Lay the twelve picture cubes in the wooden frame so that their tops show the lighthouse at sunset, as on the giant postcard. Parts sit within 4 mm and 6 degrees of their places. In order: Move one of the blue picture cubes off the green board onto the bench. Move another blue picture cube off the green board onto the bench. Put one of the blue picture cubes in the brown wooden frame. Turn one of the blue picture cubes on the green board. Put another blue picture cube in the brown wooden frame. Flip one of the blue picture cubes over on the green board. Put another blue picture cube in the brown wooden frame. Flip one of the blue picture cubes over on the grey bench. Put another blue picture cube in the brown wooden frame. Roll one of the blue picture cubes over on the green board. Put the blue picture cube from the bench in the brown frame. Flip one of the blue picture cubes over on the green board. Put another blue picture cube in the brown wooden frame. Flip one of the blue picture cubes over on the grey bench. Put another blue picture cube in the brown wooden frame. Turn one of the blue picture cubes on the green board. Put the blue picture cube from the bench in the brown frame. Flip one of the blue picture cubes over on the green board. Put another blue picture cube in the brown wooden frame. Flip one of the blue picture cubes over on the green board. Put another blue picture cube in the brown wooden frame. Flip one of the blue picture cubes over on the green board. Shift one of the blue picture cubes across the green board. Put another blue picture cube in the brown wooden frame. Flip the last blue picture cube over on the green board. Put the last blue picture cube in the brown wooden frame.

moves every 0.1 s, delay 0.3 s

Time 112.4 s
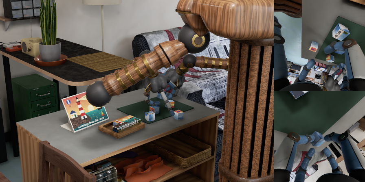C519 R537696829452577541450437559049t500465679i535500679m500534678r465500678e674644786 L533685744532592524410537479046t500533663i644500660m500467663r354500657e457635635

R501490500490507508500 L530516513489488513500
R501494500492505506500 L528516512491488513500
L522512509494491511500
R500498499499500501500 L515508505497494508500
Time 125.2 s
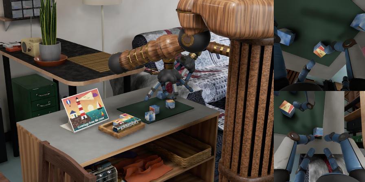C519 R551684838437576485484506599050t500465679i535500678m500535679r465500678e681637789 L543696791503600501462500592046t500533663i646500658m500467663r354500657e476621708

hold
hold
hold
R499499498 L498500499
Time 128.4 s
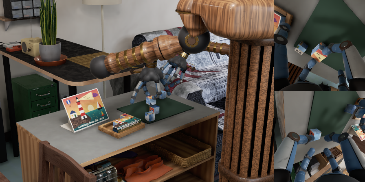C519 R542686837448578466418443493050t500465679i535500678m500535679r465500678e661628797 L515687767500600501448499585033t500525663i620500675m500472663r378500674e455618676

R495502499506485506500 L449499456499492500500e494494444
R497502499504489504500 L455499461499493500500
R498502498502492502500 L463500467499494500500
R498503499501494501500 L475504477499496501500
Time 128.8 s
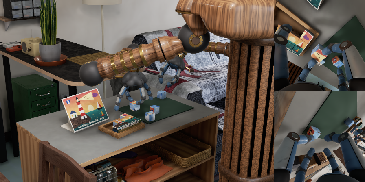C519 R539687836452577458436437457050t500465679i535500678m500535679r465500678e653625798 L489687744500600501436499577033t500525663i616500677m500472663r384500676e449617647

R498503500501496501500 L486507486499497501500
R500501500500498501500 L494506494
hold
hold
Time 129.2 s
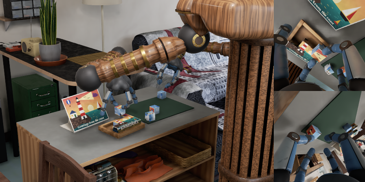C519 R537688835455577455445436446050t500465679i535500678m500535679r465500678e647624798 L472688730500600501430500571033t500525663i616500676m500472663r384500677e449616628

hold
hold
hold
L502498500
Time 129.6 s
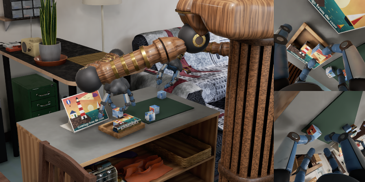C519 R536689835455576454447436445050t500465679i535500678m500535679r465500678e646624798 L470690729500600500429500570033t500525663i616500676m500472663r384500677e449616626

R502499499 L503498500
hold
hold
hold
R502506499 L501500500
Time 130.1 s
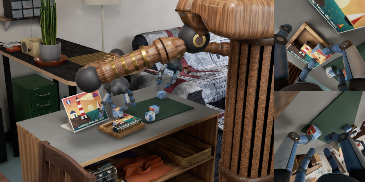C519 R536688835455577454447436445050t500465679i535500678m500535679r465500678e646624798 L470689729500600500429500570033t500525663i616500676m500472663r384500677e449616626

R502513499 L501502501
R502520499 L501506501
R502523500t500502500i498500500m500498500r502500500 L501509500i499500501m500508496
R502521499t500508500i492500500m500492500r508500500 L503509499
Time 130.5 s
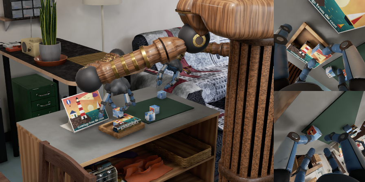C519 R537690835455577454447436445050t500465679i535500678m500535679r465500678e646624797 L470690729500600500429500570033t500525663i616500676m500472663r384500677e449616626

R502515499501501500500t500511500i489500500m500489500r511500500 L504508498
R502507499t500502499i496500499m500496499r504500499 L505507498
R502501499t500501500i499500500m500499500r501500500 L504505498
Rt500501500i498500499m500499500r502500499 L503504499
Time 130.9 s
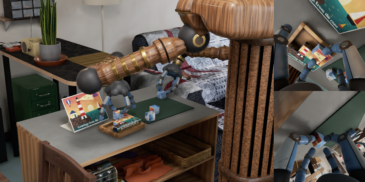C519 R537699835455576453447435445046t500467679i533500679m500533679r467500679e642628795 L471693729500600500429500570033t500525663i616500677m500472663r384500677e450618627

Rt500505499i493500498m500494498r507500498 L502505499
Rt500508497i488500495m500489495r512500495 L502506499
Rt500508496i486500494m500488494r514500494 L501507499
L502507500
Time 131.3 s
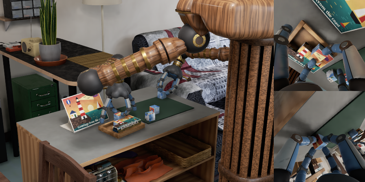C519 R537701835455577454447436445035t500473679i529500679m500528679r471500679e643629795 L472696728500600500429500570033t500525663i615500677m500472663r384500677e450620626

Rt500502499i487500494 L503506501
L503503501
Rm500495498
hold
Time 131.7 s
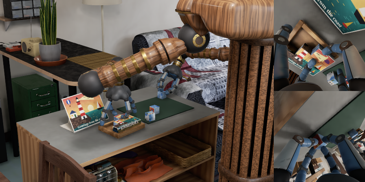C519 R537701835455577454447436445018t500481675i527500679m500520675r473499679e643629795 L472700729500600500429500570033t500525663i615500677m500472663r384500677e451621626

hold
R501493499499502498500 Lt500497498m500504498
R501487499497504497500e498491505 L501499500t500499500m500501500
R501484499493511494500m500498499e499490506 Lt500501500m500499500
R502486500489519489500m500499500 Lt500502500m500498500
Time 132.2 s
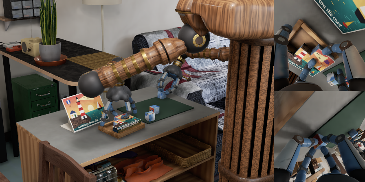C519 R537701835455577454446436445018t500481675i527499679m500519675r473499679e643629795 L472701729500600500429500570033t500525663i615500677m500472663r384500677e451622627

R502490500483527484500 Lt500503500m500497500
R502496499479533480500 L501499499t500507500i513500493m500494501r488500494
R501498498478536479500 L501498499i519500490r483500491
R501498499478536479500e495496501 L501497500i524500485r483500490
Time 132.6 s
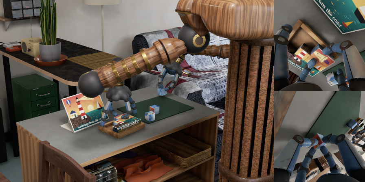C519 R537695836455577454428439468016t500481675i527499679m500517674r473499679e645626797 L472700729500600500429500570035t500526663i615500677m500472663r384500677e451622627

R502499499478536479500 L502497500m500497500r484500489
R502499500478536479500i486500494r514500494 L502497500i510500491m500500499r487500490
R502499499477536479500 L501497500i509500492r490500493
R502498499477536479500e495495502 L501497500i508500493r493500495
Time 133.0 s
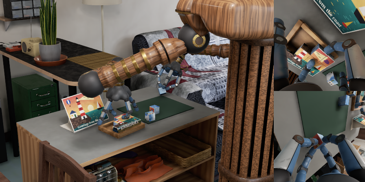C519 R537694835455576453411466530016t500481675i527500679m500517675r473499679e645625797 L472700729500600500429500570047t500533663i637500665m500467664r368500668e451622627

R501498499478535479500 L501497499m500501500
R502498500478535479500 L502497499i503500497
R502498499477536478500 L502497500i505500496
R502498499477536478500i486500493e496495501 L501497500r499500499
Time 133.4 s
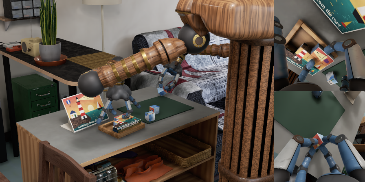C519 R537694835454575453438511578016t500481675i527499679m500517675r473499679e645625797 L472699729500600500429500570047t500533663i642500661m500466663r354500658e451621627

R501498499478535479500r514499493 L501497500i505500496
R501498499478535479500 Li504500497
R502502499479532480500m501500500 L502497499i502500498
R502507499483527484500 Lr498500498
